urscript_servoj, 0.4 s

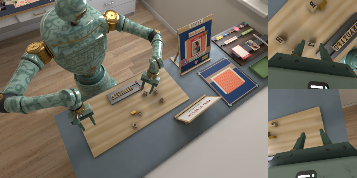R joints 111 51 -88 112 -141 103 38, 588 -239 133, 44 -6 -90, -14 -99 0, 50. L joints 85 44 -63 97 -125 96 134, 593 173 69, 17 -37 -91, -90 -43 0, 50. Torso joints 195. Base. Camera 870 -184 913, -35 31 -88, 62 79 3
servoj([1.9316, 0.8867, -1.5294, 1.9539, -2.4625, 1.7931, 0.6559]) # right
rq_move(139) # right
servoj([1.4809, 0.7692, -1.1045, 1.6889, -2.1853, 1.6772, 2.3410]) # left
rq_move(140) # left
set_torso([0.195])
set_base([0.000, 0.000, 0.0000])

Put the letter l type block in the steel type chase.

servoj([1.4779, 0.7693, -1.1058, 1.6903, -2.1871, 1.6745, 2.3409]) # left
set_base([0.000, 0.000, 0.0001])
